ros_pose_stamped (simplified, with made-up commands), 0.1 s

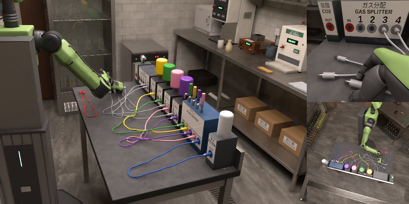R 487 -501 15, 55 6 -83, 9 -100 -1, 16, tips 15 25 125, 15 68 125, 6 44 74, -10 40 66. Base. Camera -1445 -398 845, 89 -17 -42, -17 -98 4
pose: {position: {x: 0.4868, y: -0.5005, z: 0.0147}, orientation: {x: -0.957, y: -0.043, z: -0.287, w: 0.020}}
gripper: {position: 0.0156}
thumb: {thumb_x: 0.0151, thumb_y: 0.0252, thumb_z: 0.1246}
index: {index_x: 0.0150, index_y: 0.0677, index_z: 0.1253}
middle: {middle_x: 0.0065, middle_y: 0.0439, middle_z: 0.0744}
ring: {ring_x: -0.0100, ring_y: 0.0405, ring_z: 0.0663}
base: {forward: 0.0000, left: 0.0000, turn_left: 0.000}

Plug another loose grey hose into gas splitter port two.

pose: {position: {x: 0.4864, y: -0.5018, z: 0.0134}, orientation: {x: -0.957, y: -0.042, z: -0.287, w: 0.019}}
gripper: {position: 0.0107}
thumb: {thumb_x: 0.0151, thumb_y: 0.0312, thumb_z: 0.1236}
index: {index_x: 0.0150, index_y: 0.0647, index_z: 0.1253}
middle: {middle_x: 0.0064, middle_y: 0.0439, middle_z: 0.0744}
ring: {ring_x: -0.0100, ring_y: 0.0408, ring_z: 0.0661}
base: {forward: 0.0001, left: 0.0000, turn_left: 0.000}
